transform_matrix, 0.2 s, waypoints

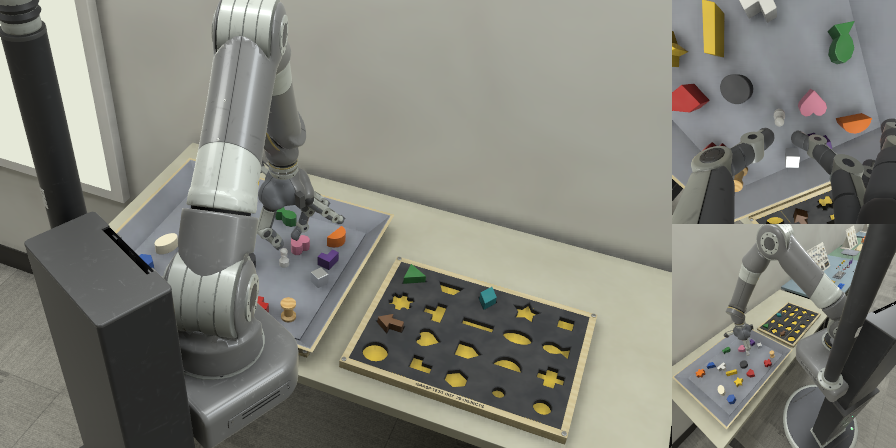R 459 332 899, 4 0 -100, 100 -8 4, 22, tips 0 -25 175, 30 122 159, 0 20 177, -30 119 162. Base. Camera -369 -734 2042, 52 57 -64, 75 -66 2
matrix: 0.078 0.996 0.037 0.459 0.997 -0.078 -0.004 0.332 -0.001 0.037 -0.999 0.899; gripper: 0.022; thumb: 0.000 -0.025 0.175; index: 0.030 0.122 0.159; middle: 0.000 0.020 0.177; ring: -0.030 0.119 0.162
base: 0.000 0.000 0.000

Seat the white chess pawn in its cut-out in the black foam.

matrix: 0.086 0.996 0.034 0.454 0.996 -0.086 -0.002 0.339 0.001 0.034 -0.999 0.893; gripper: 0.026; thumb: 0.000 -0.026 0.176; index: 0.030 0.125 0.156; middle: 0.000 0.023 0.178; ring: -0.030 0.125 0.157
